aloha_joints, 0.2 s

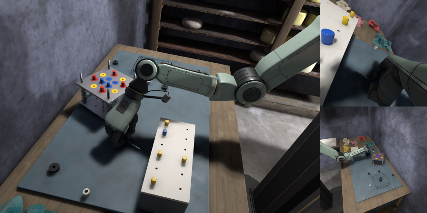R joints -8 29 70 30 -78 -56, 687 200 898, 0 0 -100, 45 89 0, 0, tips 23 41 128, 25 67 130, 8 53 85, -13 49 76. Torso joints 732. Base. Camera 547 664 1493, 5 -75 -66, -98 -17 12
[-0.143, 0.513, 1.217, 0.525, -1.358, -0.970, 0.00, 0.023, 0.041, 0.128, 0.025, 0.067, 0.130, 0.008, 0.053, 0.085, -0.013, 0.049, 0.076, 0.732, 0.000, 0.000, 0.000]

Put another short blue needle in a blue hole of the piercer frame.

[-0.143, 0.517, 1.247, 0.522, -1.386, -0.954, 0.00, 0.023, 0.044, 0.127, 0.026, 0.064, 0.129, 0.008, 0.053, 0.081, -0.013, 0.049, 0.073, 0.732, 0.000, 0.000, 0.000]
